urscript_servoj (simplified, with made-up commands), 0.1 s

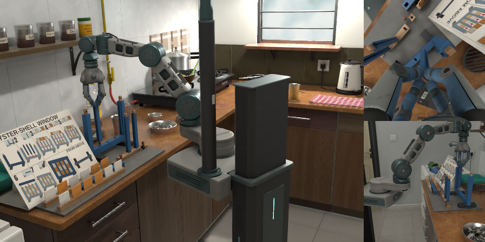R joints 6 -40 29 59 -1 92 15, 592 234 1092, 0 0 -100, 94 33 0, 6, tips 0 -12 157, 10 0 157, 0 13 157, -10 0 157. Torso joints 586. Base. Camera -1015 1099 1548, 73 -62 -30, -66 -75 -4
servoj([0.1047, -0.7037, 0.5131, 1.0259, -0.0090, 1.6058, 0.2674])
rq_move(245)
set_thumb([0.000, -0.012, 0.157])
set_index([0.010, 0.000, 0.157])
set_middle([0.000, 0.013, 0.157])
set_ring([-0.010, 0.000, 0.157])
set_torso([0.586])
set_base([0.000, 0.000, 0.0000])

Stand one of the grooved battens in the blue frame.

servoj([0.1057, -0.7059, 0.5128, 1.0275, -0.0014, 1.6009, 0.2612])
rq_move(255)
set_thumb([0.000, 0.010, 0.143])
set_index([-0.021, 0.000, 0.133])
set_middle([0.000, -0.020, 0.134])
set_ring([0.021, 0.000, 0.133])
set_base([0.000, 0.000, 0.0004])
